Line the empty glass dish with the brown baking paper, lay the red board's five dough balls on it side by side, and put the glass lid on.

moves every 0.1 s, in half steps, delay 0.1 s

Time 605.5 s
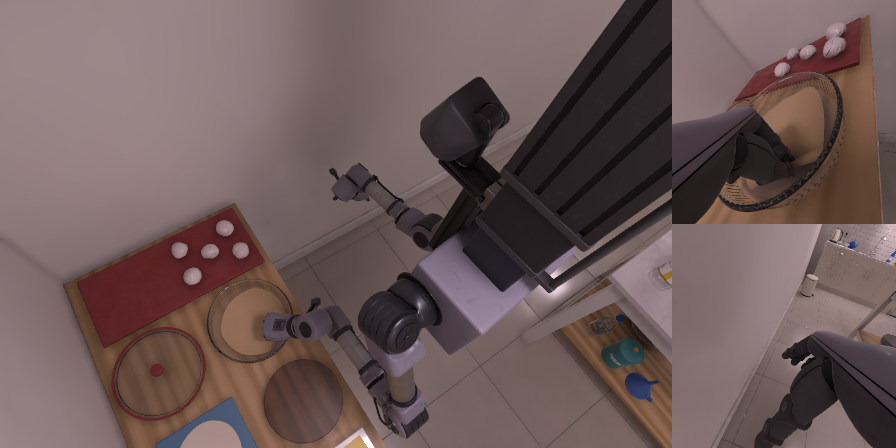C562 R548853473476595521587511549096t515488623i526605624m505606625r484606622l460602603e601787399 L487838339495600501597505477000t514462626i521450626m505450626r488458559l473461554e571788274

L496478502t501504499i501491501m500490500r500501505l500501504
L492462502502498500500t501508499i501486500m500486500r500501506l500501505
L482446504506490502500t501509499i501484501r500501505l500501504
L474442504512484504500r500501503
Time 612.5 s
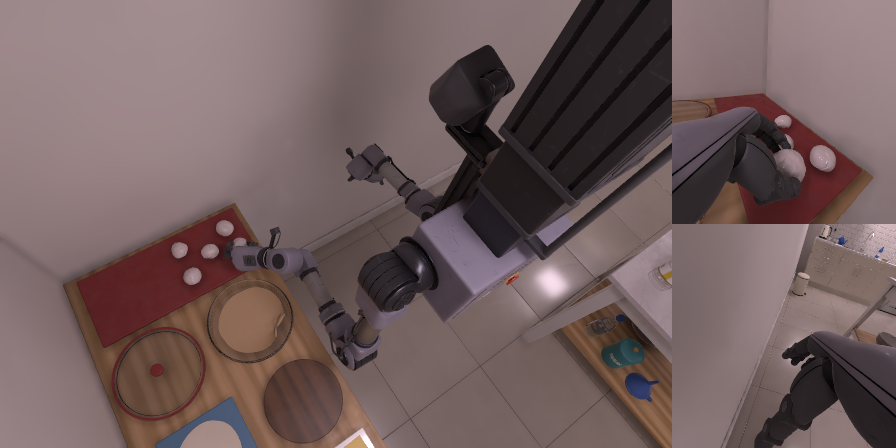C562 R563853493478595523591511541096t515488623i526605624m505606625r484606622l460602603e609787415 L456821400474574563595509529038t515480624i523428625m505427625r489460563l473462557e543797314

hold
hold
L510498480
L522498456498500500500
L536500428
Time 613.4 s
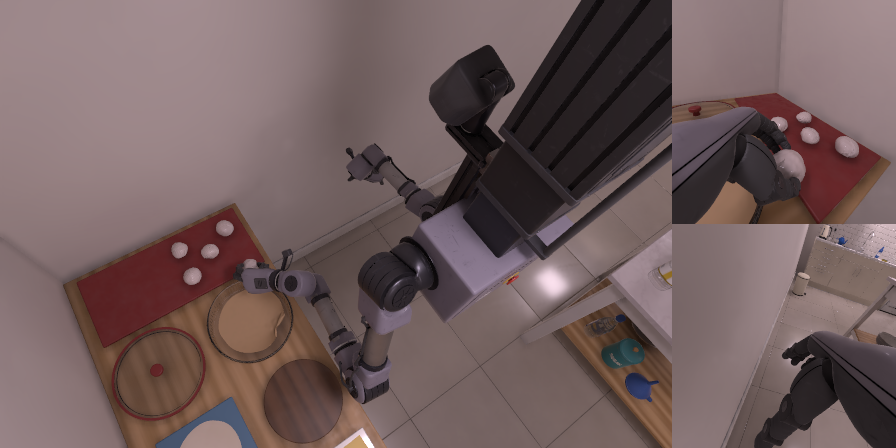C562 R563853493478595523591511541096t515488623i526605624m505606625r484606622l460602603e609787415 L466821380475576561596509528038t515480624i523428625m505427625r489459562l473462557e548790293

L549502406496500498500
L545514412
L539530424496502500500
L524552452
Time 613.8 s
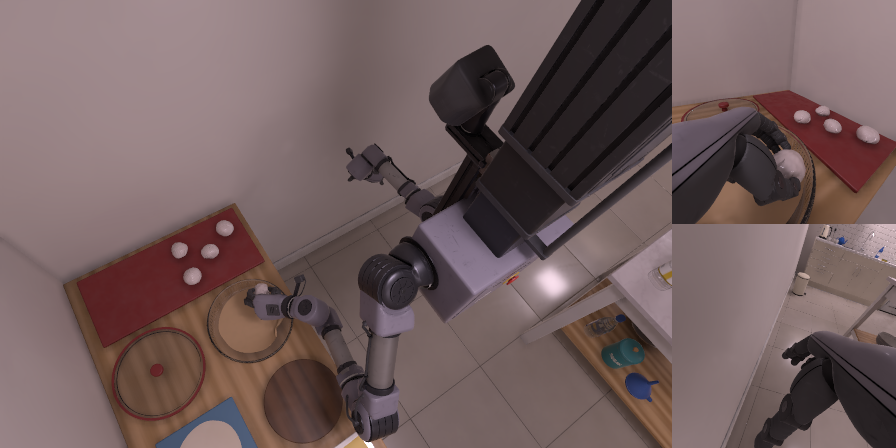C562 R563853493478595523591511541096t515488623i526605624m505606625r484606622l460602603e609787415 L476823360476577559596509528037t515480624i523428625m505427625r489459562l473462557e550775271

L510566482
L502562500
L500546500
L500524498500500498500
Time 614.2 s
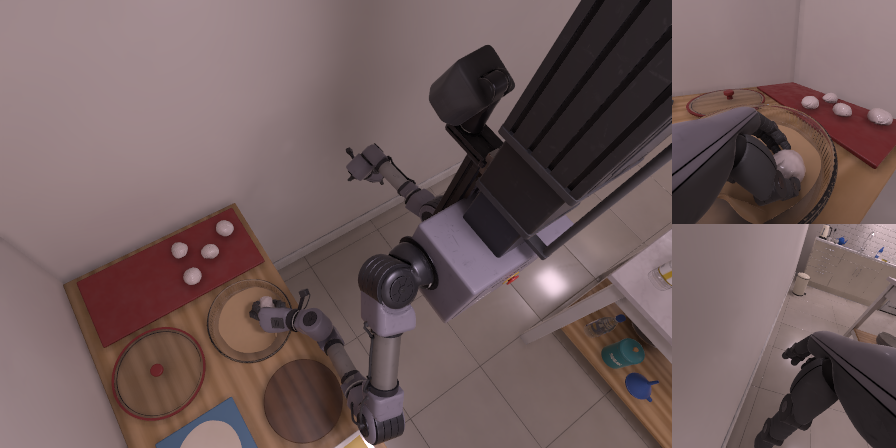C562 R563853494478595523591511541096t515488623i526605624m505606625r484606622l460602603e609787415 L478835356476578558596509527037t515480624i523428625m505427625r489459562l473462557e553773269

hold
hold
hold
hold
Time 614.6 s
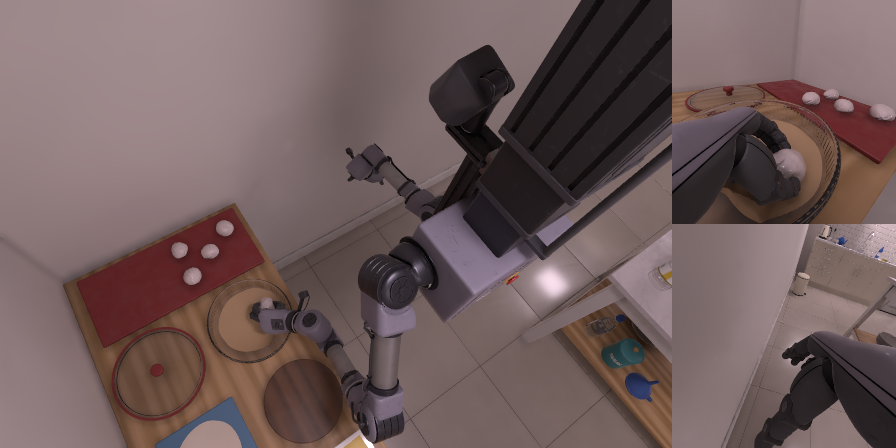C562 R563853493478595523591511541096t515488623i526605624m505606625r484606622l460602603e609787415 L478837356477578558596508527037t515480624i523428625m505427625r489459562l473462557e553774270

hold
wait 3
L500498500t500502501i500497501m500498500r500500501
L500494500t500515502i501484503m500485502r500501502l500500501
L500474500t501524501i503472501m500474501r500501503l500500503
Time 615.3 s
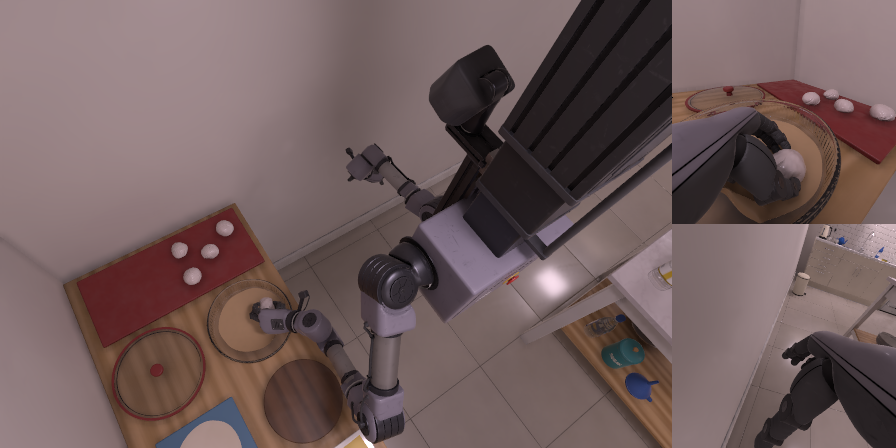C562 R563853493478595523591511541096t515488623i526605624m505606625r484606622l460602603e609787415 L478837356477578558596508527040t515481625i523426626m505426625r489459562l473462557e553774270

L496452502t501526499i503472498m500473500r500501503
L476436508502496502500t500519497m500482498
L452432514502492502500
L424454523502488502500m500497499
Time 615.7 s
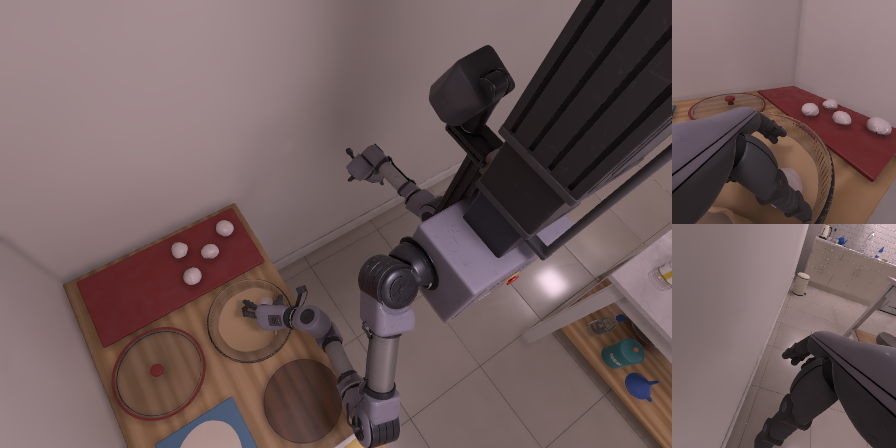C562 R563853493478595523591511541096t515488623i526605624m505606625r484606622l460602603e609787415 L475826357475577559595509529096t515508624i526398626m505397626r489460566l473462559e549771267

L406482527504484502500
L400500529504482504500
L400504529504482504500
L398506529504482504500
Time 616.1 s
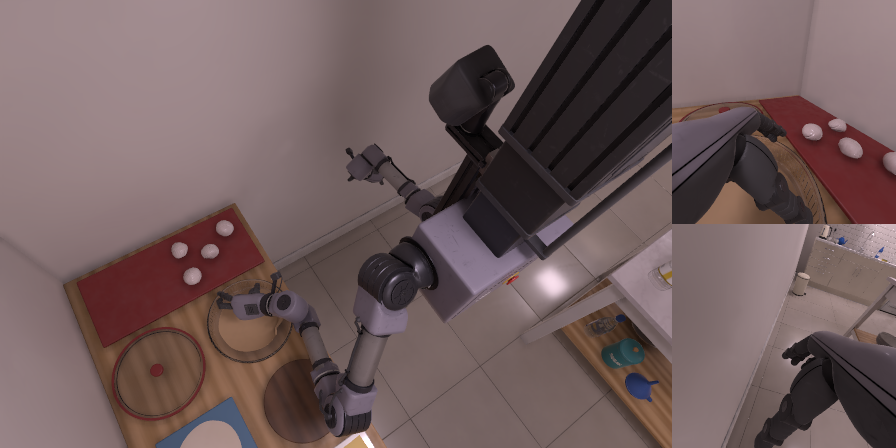C562 R563853493478595523591511541096t515488623i526605624m505606625r484606622l460602603e609787415 L455823363468575557591509539096t515511623i526397625m505395625r489460566l473462559e534775273

L400506529504482502500
L402506529504482502500
L408506527504484504500
L426506522502488504500
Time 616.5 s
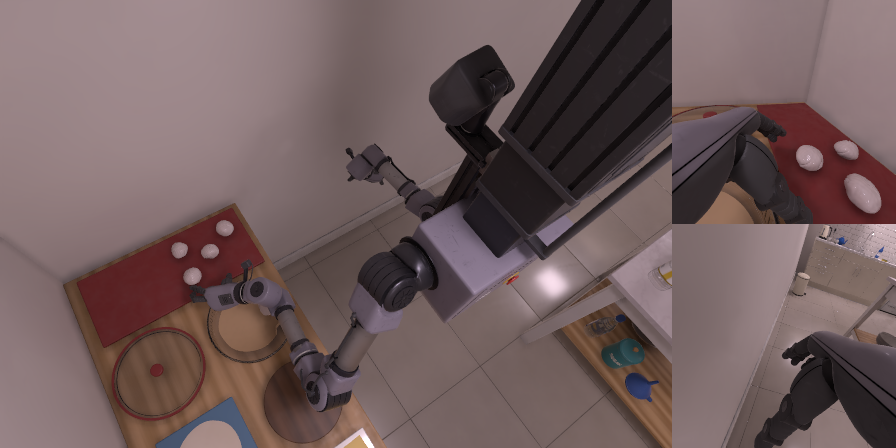C562 R563853493478595523591511541096t515488623i526605624m505606625r484606622l460602603e609787415 L434824369460573555586509551096t515511623i526397625m505395625r489460566l473462559e523782287

L448504516502490502500
L474502508
hold
hold
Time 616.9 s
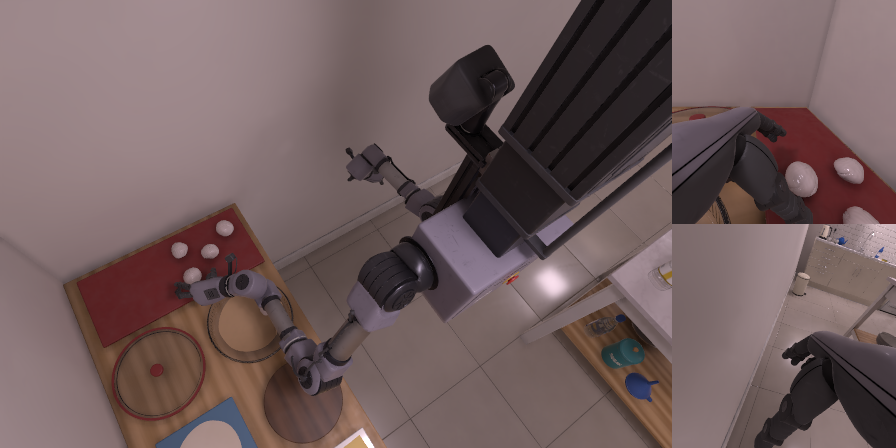C562 R563853493478595523591511541096t515488623i526605624m505606625r484606622l460602603e609787415 L424824372456572554583509555096t515511623i526397625m505395625r489460566l473462559e518785297

hold
L490518510t500494501i500501500m500502500
L480538522t500490501i500504500m500506500
L478546528t500488501i499507500m500509500
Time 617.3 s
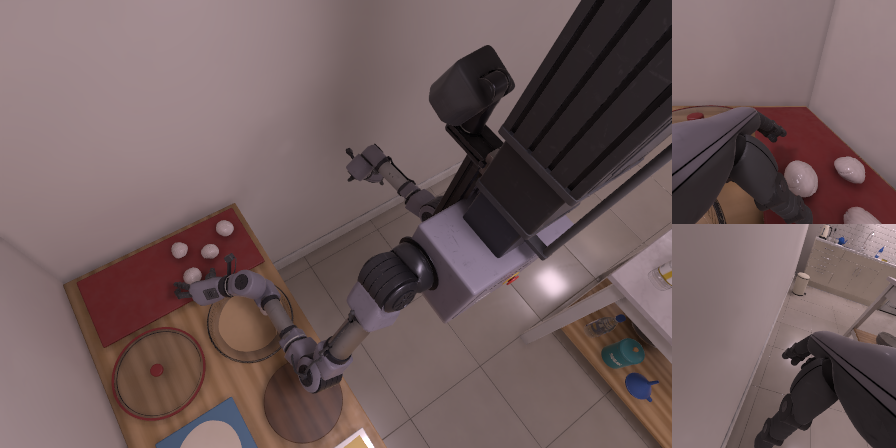C562 R563853493478595523591511541096t515488623i526605624m505606625r484606622l460602603e609787415 L423827373456572554583509555095t515508624i525399626m505396625r489460566l473462559e518786299

L480542528t500488500i499507499m500510500
L484532520t500489500m500511500
L490524514t500489500i500505499m500511500
L494512506t500489500i499507499m500511500
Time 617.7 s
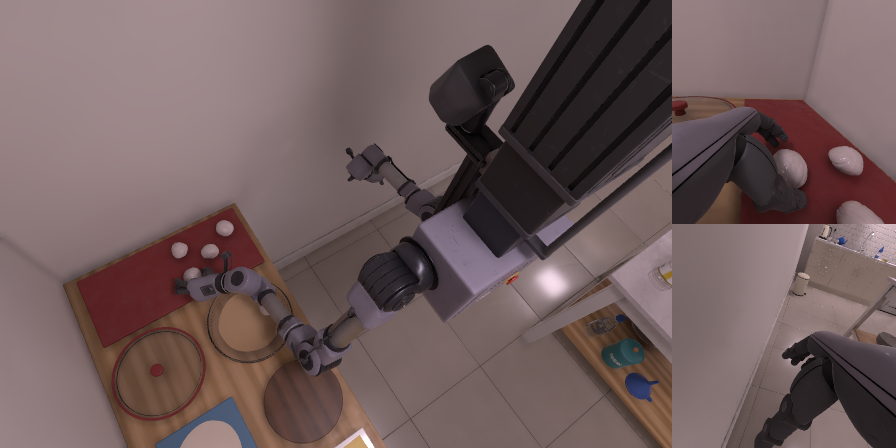C562 R563853493478595523591511541096t515488623i526605624m505606625r484606622l460602603e609787415 L419835378456572554583509555070t515494624i525408626m505409625r489460566l473462559e518790310

L498506502t500488500i499509500m500511500
Lt500490500i499510500m500511500
Lt500497500i499511500m500510500
Lt500498500i499511500m500505500
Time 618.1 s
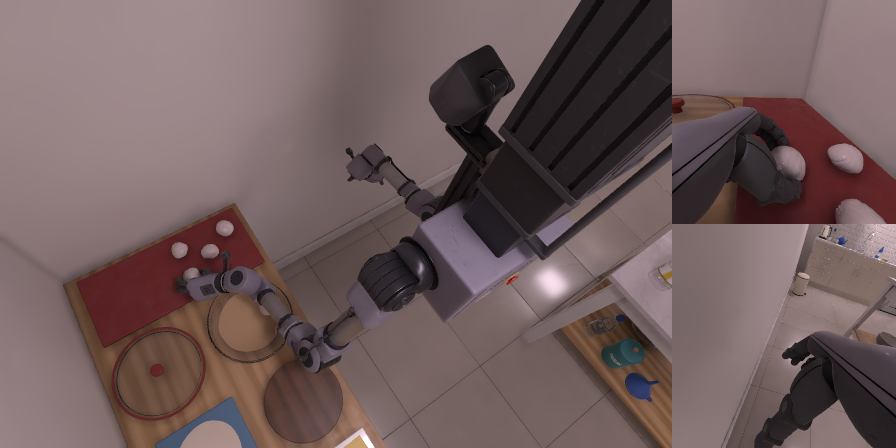C562 R563853493478595523591511541096t515488623i526605624m505606625r484606622l460602603e609787415 L419836379456572554583509555047t515482624i524419625m505422625r489460566l473462559e518790312

Lt500498500i500505500m500505500
Li500504500
L500498500t500496500
L500488500t500498500i500502500
L500474500t500496499i500502499r500500499l500500499
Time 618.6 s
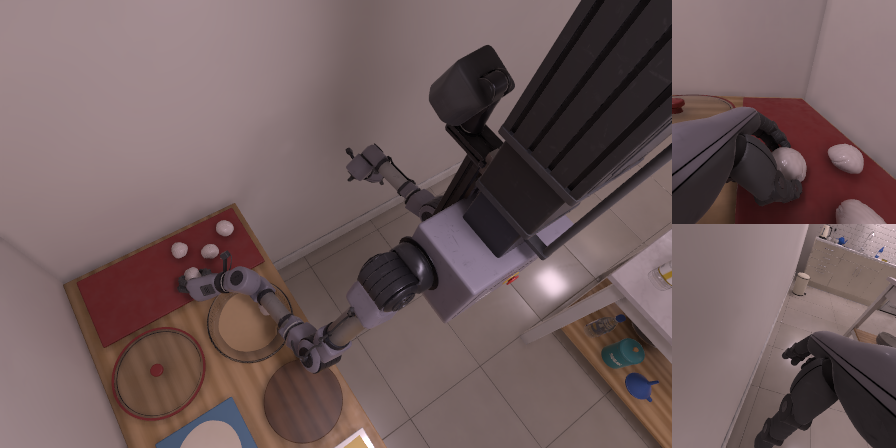C562 R563853493478595523591511541096t515488623i526605624m505606625r484606622l460602603e609787415 L419836379456572554583510555042t515483625i523426625m505426626r489460566l473462559e518790311

L504454498m500503499r500499498l500500498
L506440498i500502500
L510444496r500499498l500500498
L510456496
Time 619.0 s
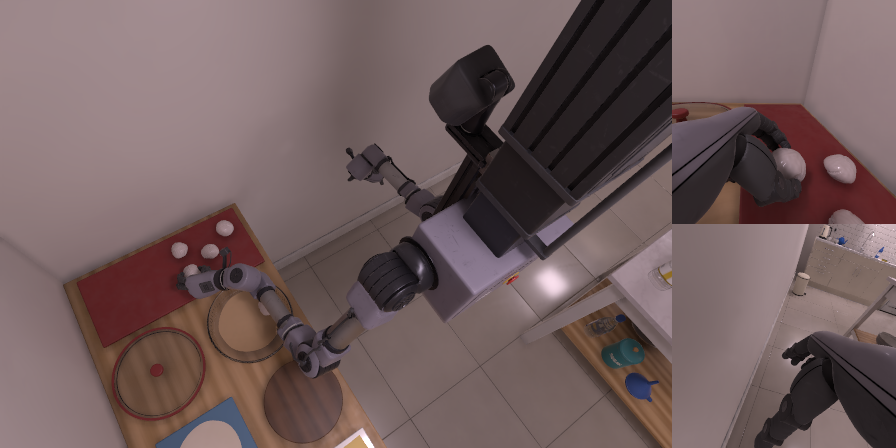C562 R563853493478595523591511541096t515488623i526605624m505606625r484606622l460602603e609787415 L420826379456572554583510555040t515482624i523427625m505427625r489459564l473462558e517788306

L506476496
Lr500500499
hold
hold
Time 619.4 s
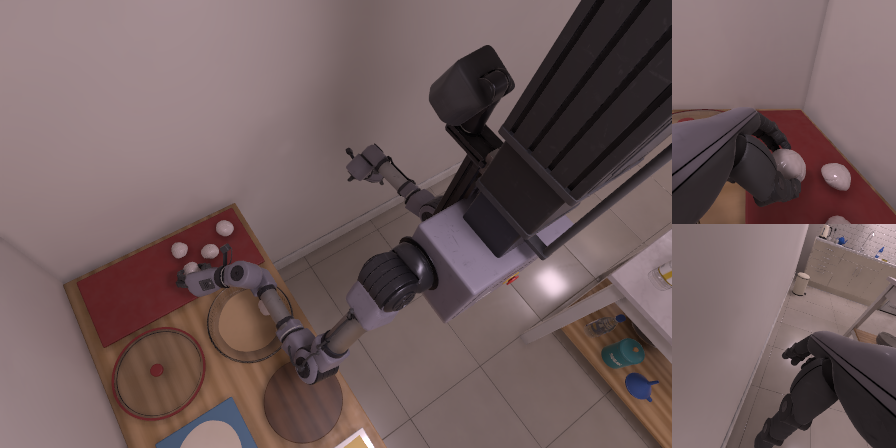C562 R563853493478595523591511541096t515488623i526605624m505606625r484606622l460602603e609787415 L421821378456572554583509555039t515481624i523428625m505427625r489459563l473462557e516787304

L520498492498498498500
L542498482496496498500
L566500470494494496500
L580500465494492494500
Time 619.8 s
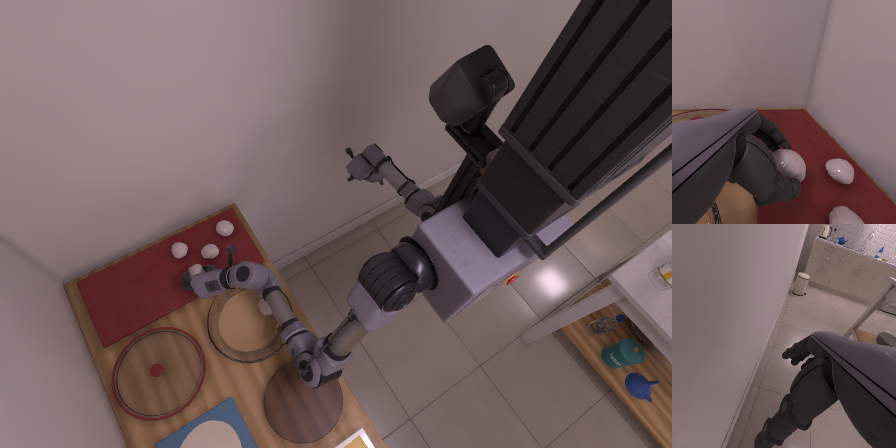C562 R563853493478595523591511541096t515488623i526605624m505606625r484606622l460602603e609787415 L427821375455573552582510557039t515481624i523428625m505427625r489459562l473462557e518787302

L586500463494490492500
L588500461494490492500
L590500461492490494500i500501500
L588504461492492494500
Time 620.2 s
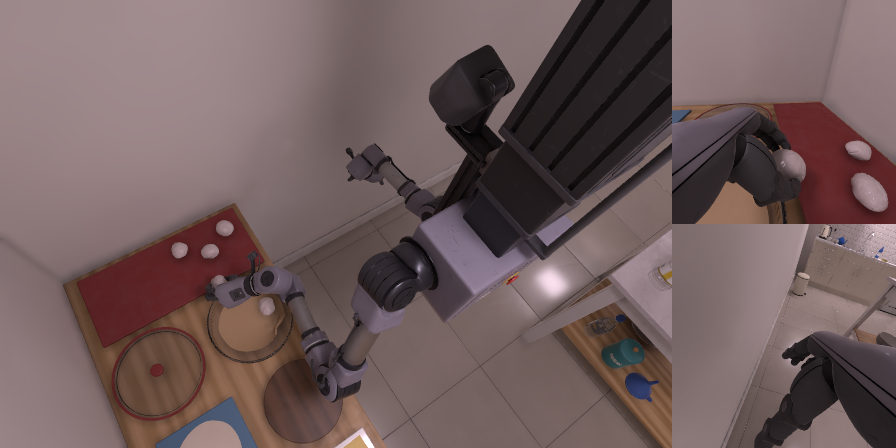C562 R563853493478595523591511541096t515488623i526605624m505606625r484606622l460602603e609787415 L445821366456578545578508562039t515481624i523428625m505427625r489459562l473462557e530788294

L580520465494492494500
L566536470496492494500t500497500
L538552482
L514562494i500501500m500502500
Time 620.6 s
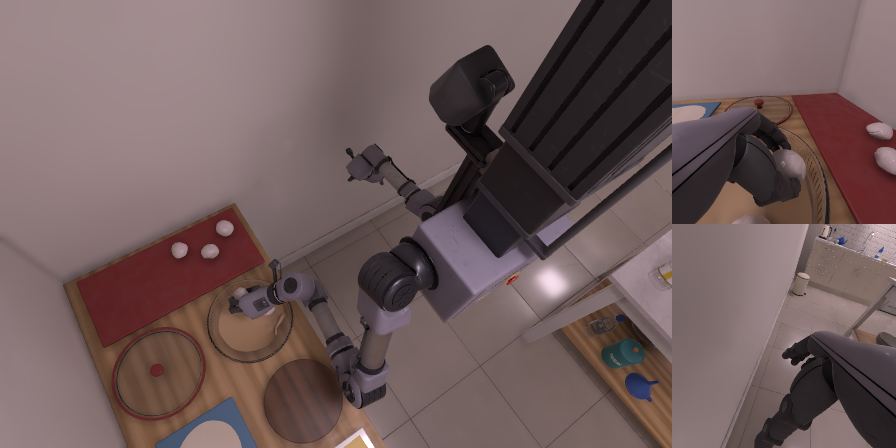C562 R563853493478595523591511541096t515488623i526605624m505606625r484606622l460602603e609787415 L461827359456581539574508566038t515481624i523428626m505427625r489459562l473462557e546788290

L500554500i500502500
L500538500
L500520500t501497500m500502500
L500506500
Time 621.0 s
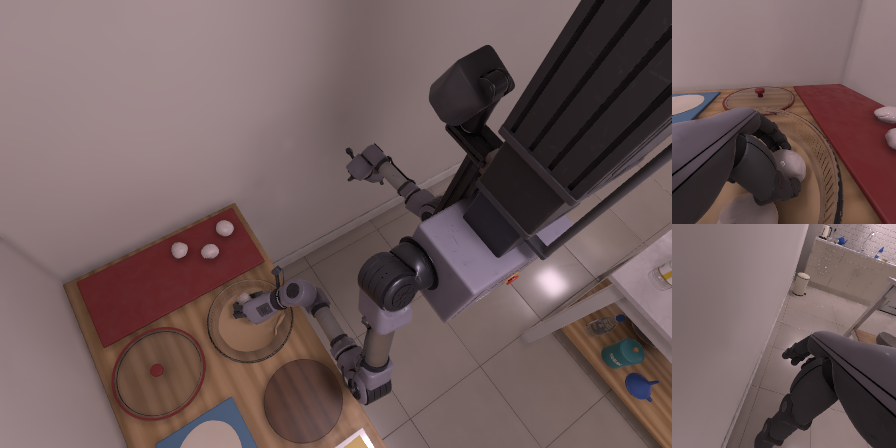C562 R563853493478595523591511541096t515488623i526605624m505606625r484606622l460602603e609787415 L461837359456581539574508566037t515480624i523429626m505428625r489459562l473462557e550790292

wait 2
Lt500500501i500499500m500499500
L500494500t499513502i501486502m500486501r500501502l500500501
L500476500t500525501i503472501m500475501r500501503l500500502
L496454504t500528498i503470498m500474500r500501503l500500503
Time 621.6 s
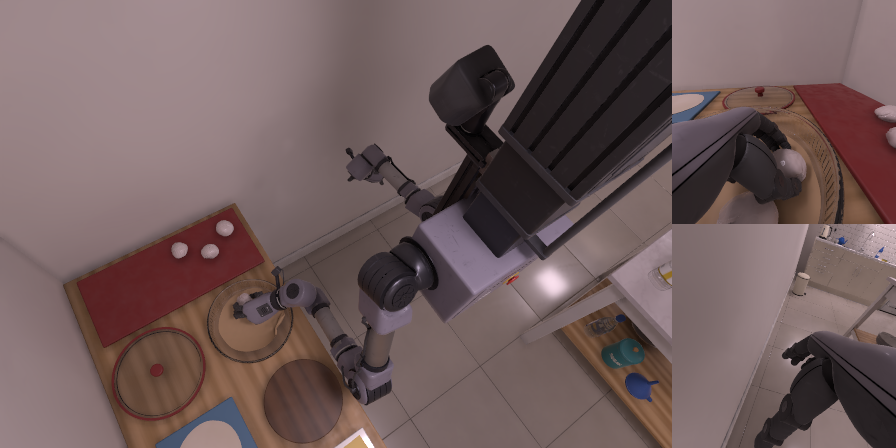C562 R563853493478595523591511541096t515488623i526605624m505606625r484606622l460602603e609787415 L462836359457581539574508566050t515486626i523421627m505421626r489460563l473462557e550789292

L484436518500502502500m500479498r500500502
L472434538502504502500i501492498
L456456560506508504500m500495499
L443482576508510508500
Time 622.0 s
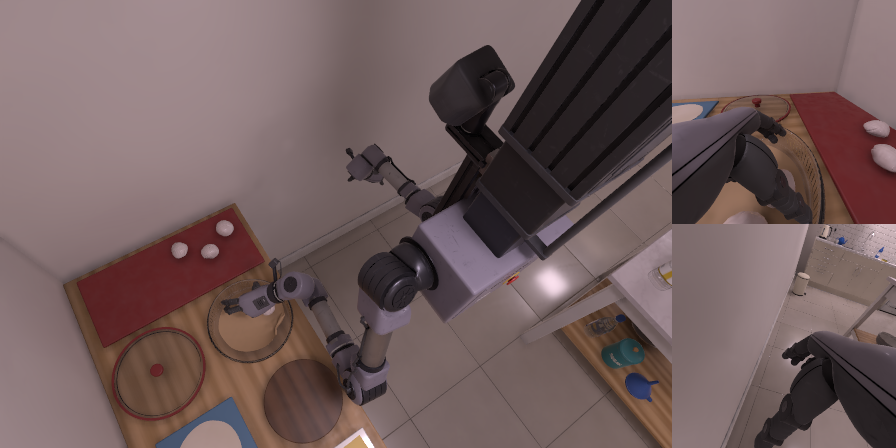C562 R563853493478595523591511541096t515488623i526605624m505606625r484606622l460602603e609787415 L457824364457580541576508565096t515510624i526396625m505396625r489460566l473462560e543791296

L439500582508510508500
L439506584508510508500
L441508580506510508500
L446506572506510506500
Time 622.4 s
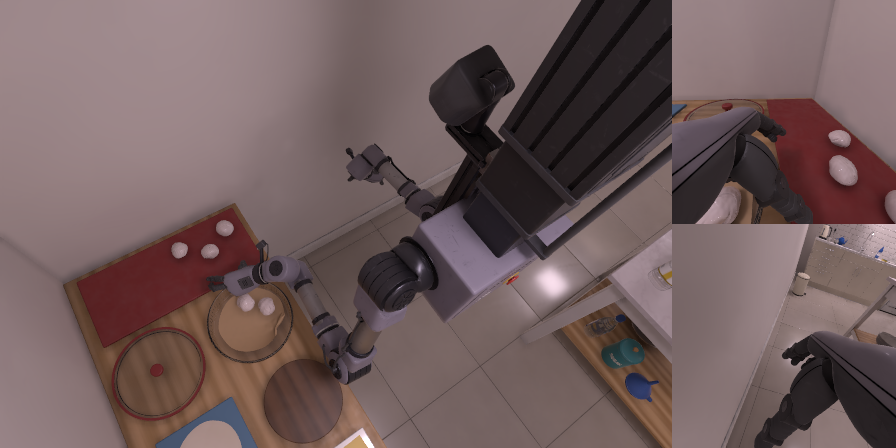C562 R563853493478595523591511541096t515488623i526605624m505606625r484606622l460602603e609787415 L445823382456575549580509559096t515511623i526396625m505395625r489460566l473462560e535795311

L458504556506508504500
L470504540504506504500
L486504522
hold
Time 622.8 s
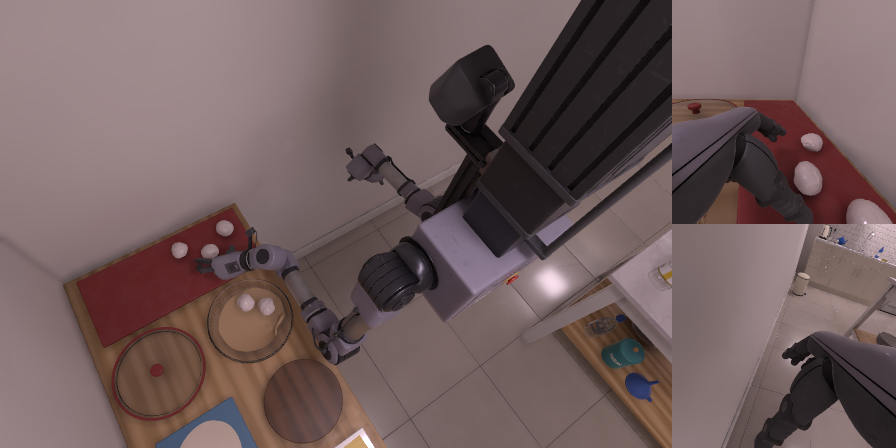C562 R563853493478595523591511541096t515488623i526605624m505606625r484606622l460602603e609787415 L436824393456572553583510555096t515511623i526396625m505395625r489460566l473462560e531796320

hold
L500500498
L498502502t500495501i500502500m500502500
L490518512t500492501i500505501m500506500
